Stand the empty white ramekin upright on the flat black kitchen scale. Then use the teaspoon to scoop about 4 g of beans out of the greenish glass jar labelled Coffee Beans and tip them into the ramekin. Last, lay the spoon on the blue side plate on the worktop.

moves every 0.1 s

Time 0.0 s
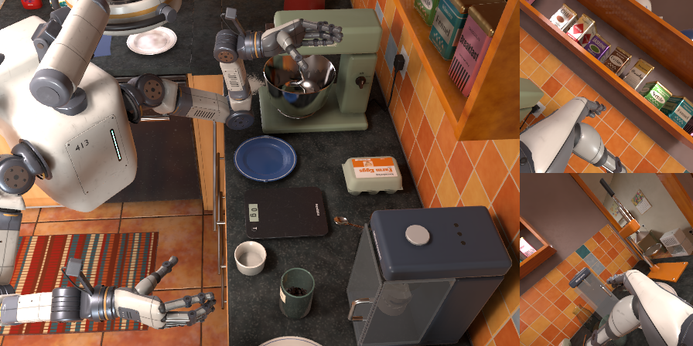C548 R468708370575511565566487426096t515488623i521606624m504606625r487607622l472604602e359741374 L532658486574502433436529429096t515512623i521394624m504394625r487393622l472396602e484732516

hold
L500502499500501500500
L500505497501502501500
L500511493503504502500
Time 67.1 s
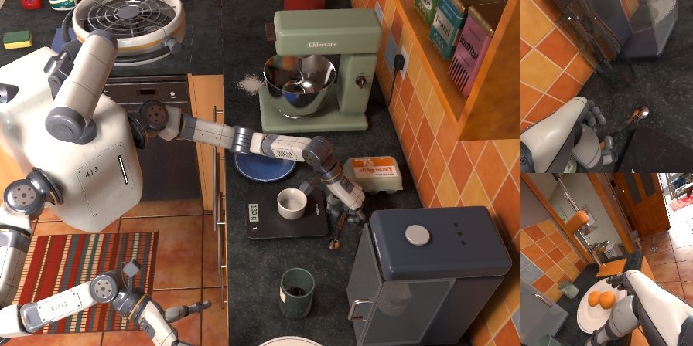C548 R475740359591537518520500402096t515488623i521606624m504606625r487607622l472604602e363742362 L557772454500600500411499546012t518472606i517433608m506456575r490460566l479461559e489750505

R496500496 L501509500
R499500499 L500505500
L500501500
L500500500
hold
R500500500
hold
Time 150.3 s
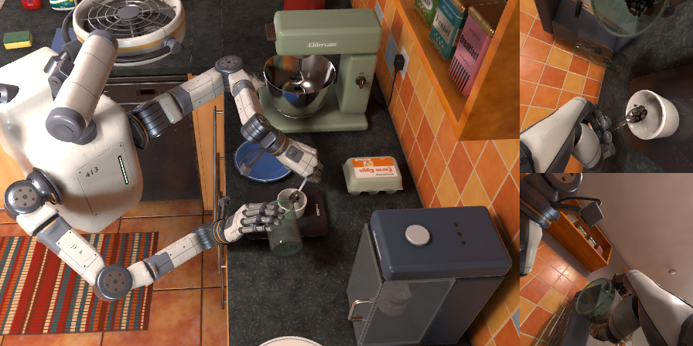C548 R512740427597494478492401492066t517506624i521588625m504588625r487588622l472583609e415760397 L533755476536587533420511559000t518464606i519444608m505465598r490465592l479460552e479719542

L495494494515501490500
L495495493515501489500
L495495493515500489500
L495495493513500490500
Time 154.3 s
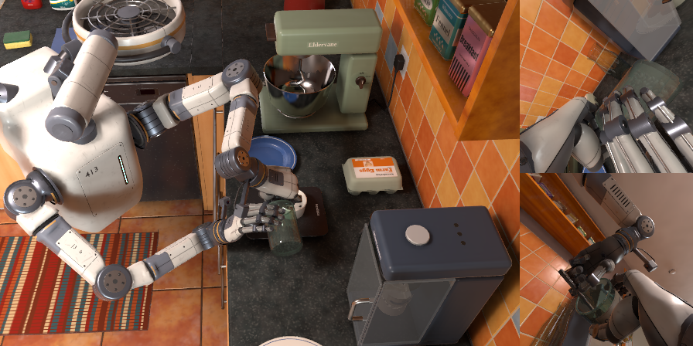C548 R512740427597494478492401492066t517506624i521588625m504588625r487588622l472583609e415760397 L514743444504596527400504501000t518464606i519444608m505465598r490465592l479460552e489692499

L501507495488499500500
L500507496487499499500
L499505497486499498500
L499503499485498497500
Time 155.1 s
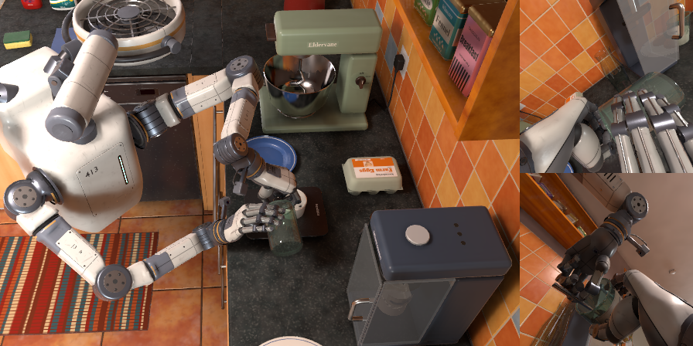C548 R512740427597494478492401492066t517506624i521588625m504588625r487588622l472583609e415760397 L514745442508599493400508496000t518464606i519444608m505465598r490465592l479460552e489699513

L498498514497501500500
L498498516499501500500
L498498517500502501500
L499498516
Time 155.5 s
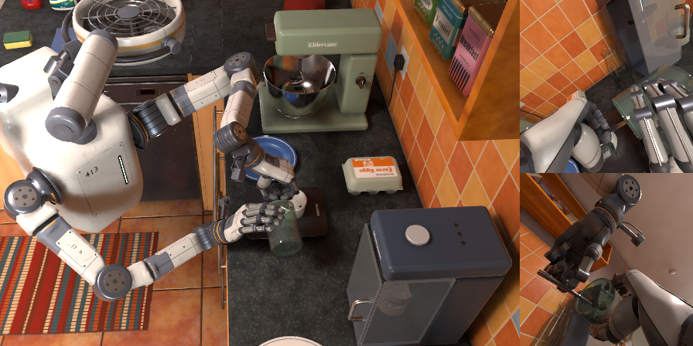C548 R512740427597494478492401492066t517506624i521588625m504588625r487588622l472583609e415760397 L513744449508599490400508498000t518464606i519444608m505465598r490465592l479460552e488702521

L499498512501501500500
L499499507
L499500503
hold
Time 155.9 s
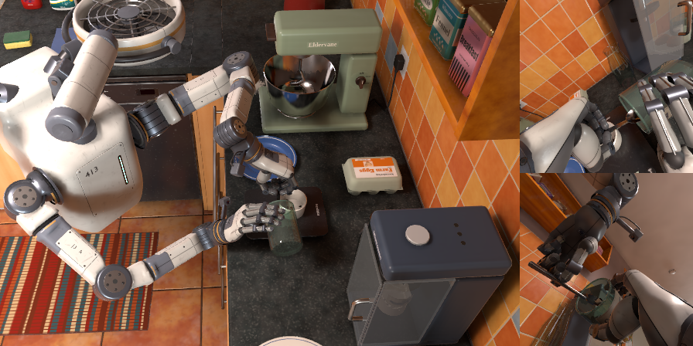C548 R512740427597494478492401492066t517506624i521588625m504588625r487588622l472583609e415760397 L512744452508599491400508499000t518464606i519444608m505465598r490465592l479460552e487704525

hold
hold
L500500502
L500500504
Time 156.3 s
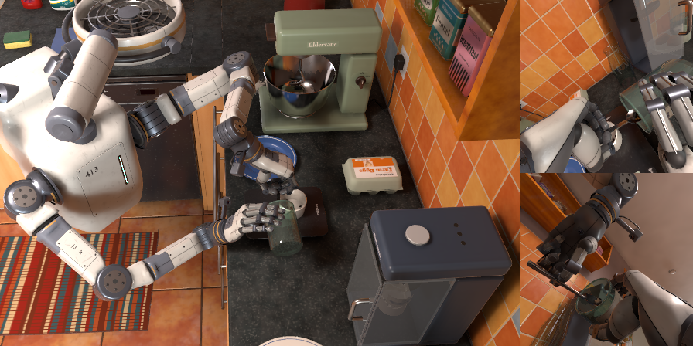C548 R512740427597494478492401492066t517506624i521588625m504588625r487588622l472583609e415760397 L512744453508599491400508499000t518464606i519444608m505465598r490465592l479460552e487704525

L500499507
L500500511
L502501515500501499500
L503502517500503499500
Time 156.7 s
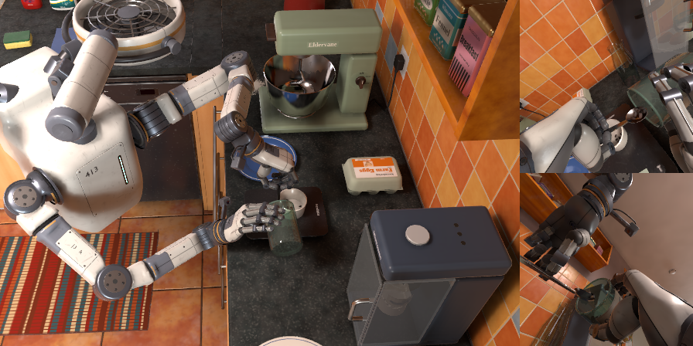C548 R512740427597494478492401492066t517506624i521588625m504588625r487588622l472583609e415760397 L513744458509599491400509500000t518464606i519444608m505465598r490465592l479460552e485707530

L506503517500505499500
L509505517500507499500
L514508517500510499500
L516511516500512500500
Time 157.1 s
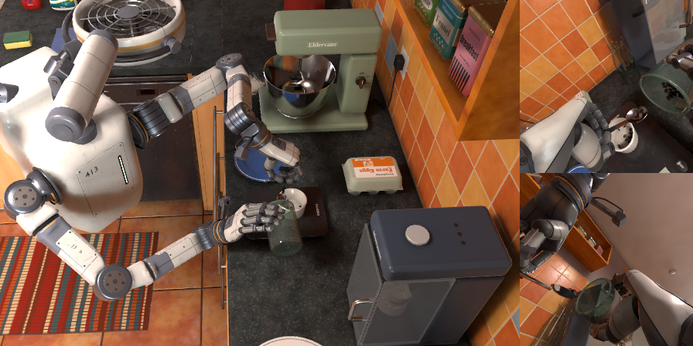C548 R512740427597494478492401492066t517506624i521588625m504588625r487588622l472583609e415760397 L518747465508599489401510513000t518464606i519444608m505465598r490465592l479460552e480715539

L518511515500514500500
L518511514501515500500
L518512514501515500500
L518512513500515500500
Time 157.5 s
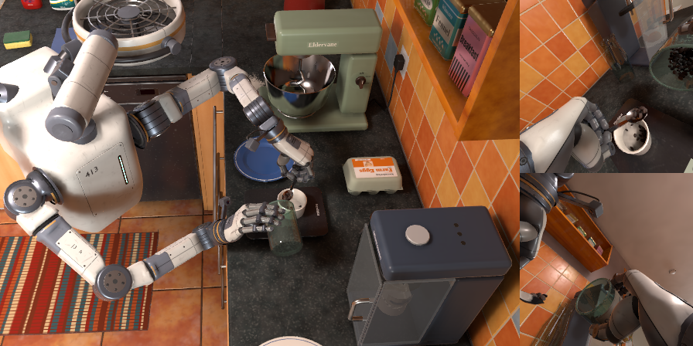C548 R512740427597494478492401492066t517506624i521588625m504588625r487588622l472583609e415760397 L526753471505599489407509534000t518464606i519444608m505465598r490465592l479460552e474722546

L518511513500514499500
L516511512502513498500
L513510509504511497500
L510508506505509496500
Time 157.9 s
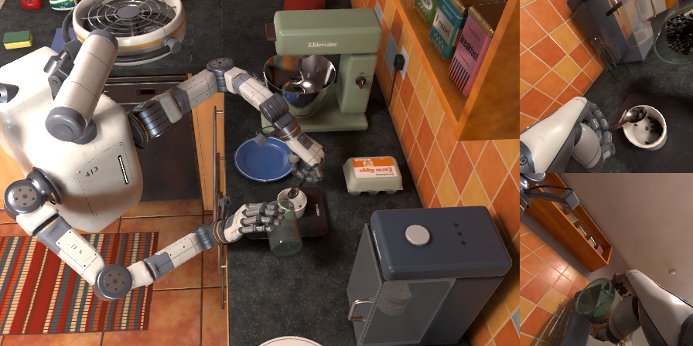C548 R512740427597494478492401492066t517506624i521588625m504588625r487588622l472583609e415760397 L532757476506599492415510551000t518464606i519444608m505465598r490465592l479460552e472725548

L505506503508505494500
L502503502510502492500
L500499500512501491500
L499497498514501491500
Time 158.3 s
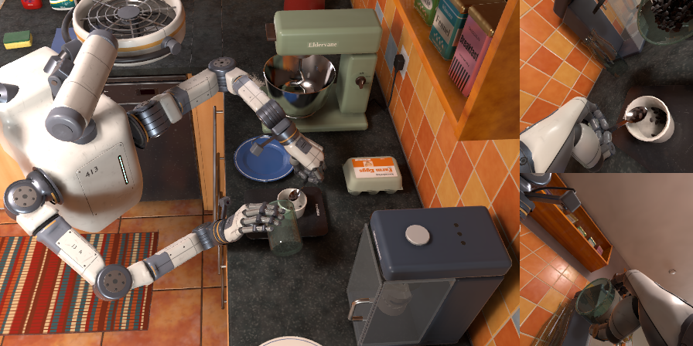C548 R512740427597494478492401492066t517506624i521588625m504588625r487588622l472583609e415760397 L534758477518598507418511556000t518464606i519444608m505465598r490465592l479460552e473724547

L498495497514500490500
L498494497515500489500
L497495497515500489500
L497495496514500490500
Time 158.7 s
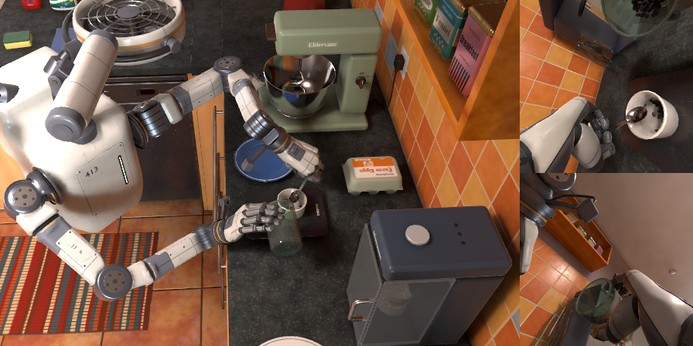C548 R512740427597494478492401492066t517506624i521588625m504588625r487588622l472583609e415760397 L533755477533590529420511559000t518464606i519444608m505465598r490465592l479460552e477720543

L496495494514500490500
L495494494515500489500e512486483
L495494494515500489500
L495494493514500490500
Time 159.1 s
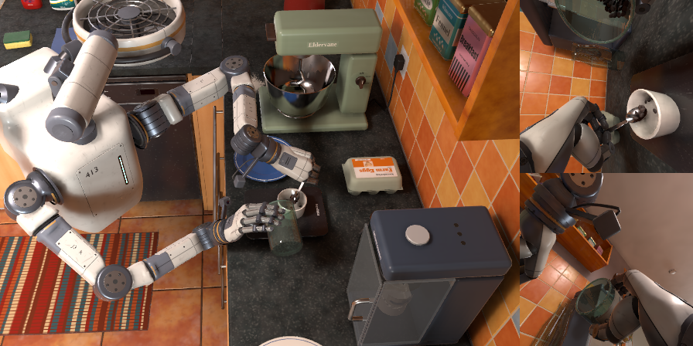C548 R512740427597494478492401492066t517506624i521588625m504588625r487588622l472583609e415760397 L532752475546575547421510561000t518464606i519444608m505465598r490465592l479460552e483715536

L494496492514500491500
L495496493512500492500
L497496496507500494500
L498496498503500498500
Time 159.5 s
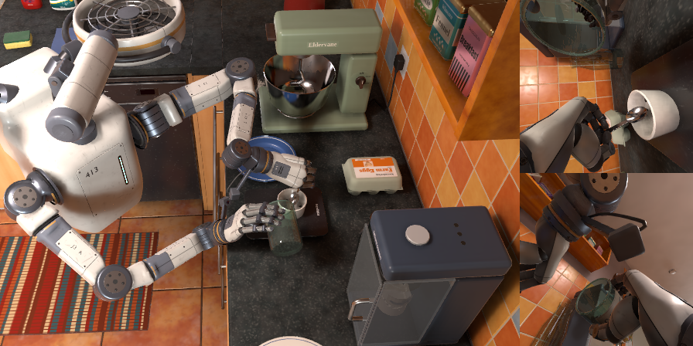C548 R512740427597494478492401492066t517506624i521588625m504588625r487588622l472583609e415760397 L530750473554562557422510562000t518464606i519444608m505465598r490465592l479460552e487711528

L500496500498500502500
L502494502493500505500
L503493505489500508500
L503493505487500510500
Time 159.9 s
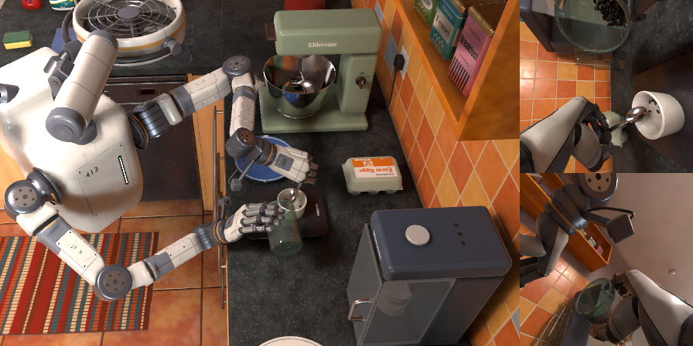C548 R512740427597494478492401492066t517506624i521588625m504588625r487588622l472583609e415760397 L531748474547573549421510561000t518464606i519444608m505465598r490465592l479460552e485712532

L503493505486500510500
L503493504486500510500
L503495503488500508500
L502496502491500506500
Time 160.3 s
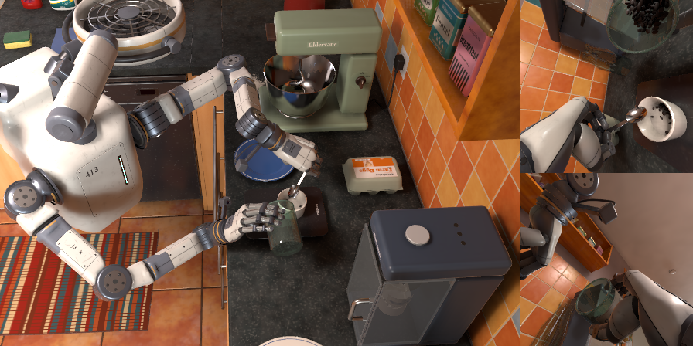C548 R512740427597494478492401492066t517506624i521588625m504588625r487588622l472583609e415760397 L532746474537587534420511559000t518464606i519444608m505465598r490465592l479460552e481715538

L501497502493500505500
L500498501496500503500
hold
L500500500
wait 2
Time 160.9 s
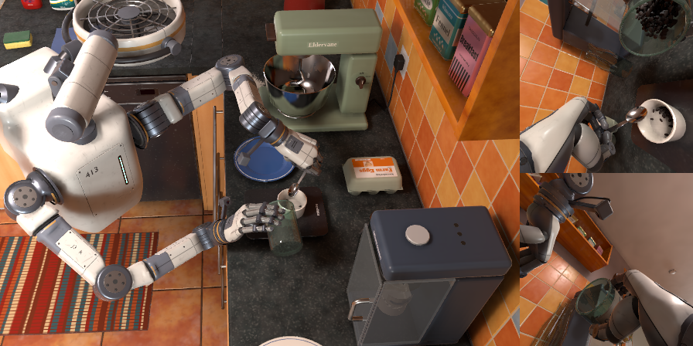C548 R512740427597494478492401492066t517506624i521588625m504588625r487588622l472583609e415760397 L532745475533590529420511559000t518464606i519444608m505465598r490465592l479460552e480717540

L497498498499497500500
L493496496498494501500
L487492491498490502500
L482488487497486502500
